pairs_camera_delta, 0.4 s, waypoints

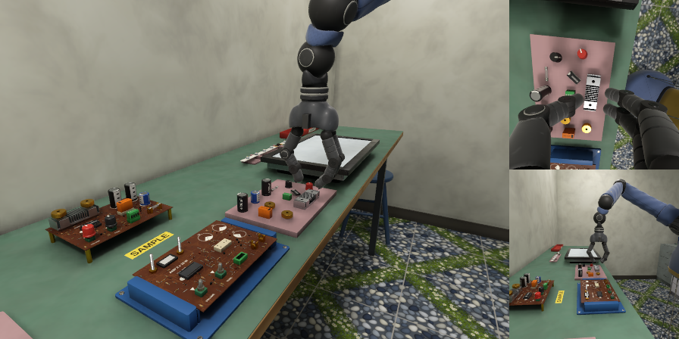R 133 15 704, 2 95 32, 87 15 -48, 35, tips 0 -30 177, 15 28 178, -15 28 178. Camera 311, -1 -95 -31

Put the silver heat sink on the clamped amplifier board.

position x=-2 y=+38 z=+17 rotation rx=+0.0 ry=+3.3 rz=+1.3 grip=+1 thumb thumb_x=+0 thumb_y=+0 thumb_z=-1 index index_x=+0 index_y=+0 index_z=+0 middle middle_x=+0 middle_y=+0 middle_z=+0
